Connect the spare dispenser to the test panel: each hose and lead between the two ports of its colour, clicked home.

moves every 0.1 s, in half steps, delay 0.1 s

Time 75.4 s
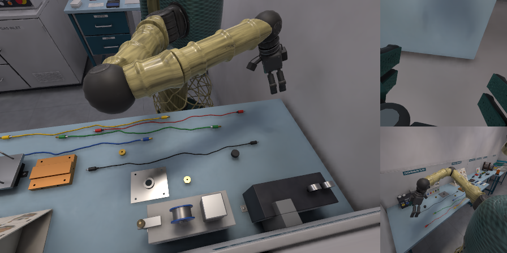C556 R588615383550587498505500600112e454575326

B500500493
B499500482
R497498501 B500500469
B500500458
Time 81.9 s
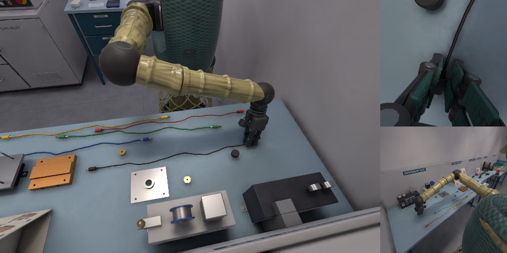C556 R573669346506594468483533593014e455578353

R496444516500504500500e493470506
R495428519501510498500e484464507
R494420521505522493500e484460509
R495414519508536490500e486462509
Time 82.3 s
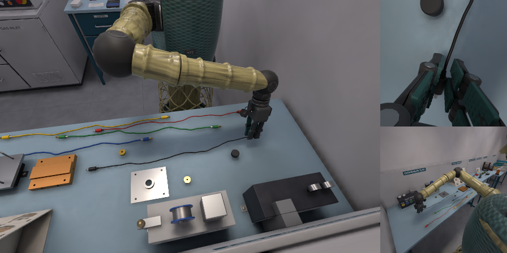C556 R572656349506594468489533594014e453571354

R496416516509550486500e482466508
R495424509511556483500e483476506
R494442487511558483500e480486503
R495464462511558483500e480496501
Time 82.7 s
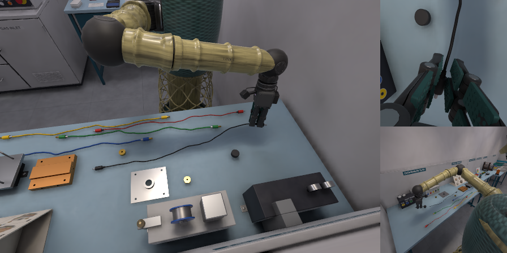C556 R571638352506596473528524593014e450564356

R497496445513558483500e487516495
R498524439513560488500e493532491
R500540440514560492500e508536490
R500544444515558495500e514538491
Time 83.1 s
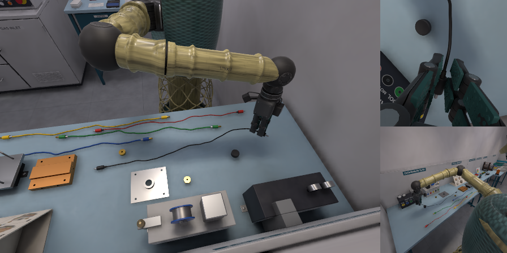C556 R570639340505598481569511572014e447567355

R499542446519558496500e516538491
R499544442518558498500e518540492
R502544434517552500500e526542493
R505546431515544501500e530542494
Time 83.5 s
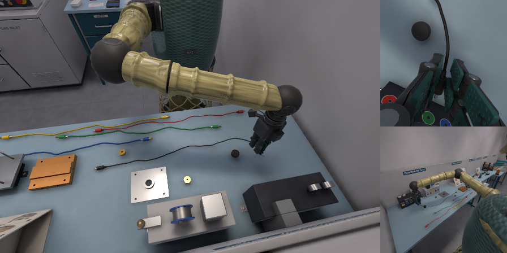C556 R570649327501600494594501535014e451576353

R504538433508528501500e527536496
R505526438504512501500e529526498
R505514453500504500500e522516500
R506506468
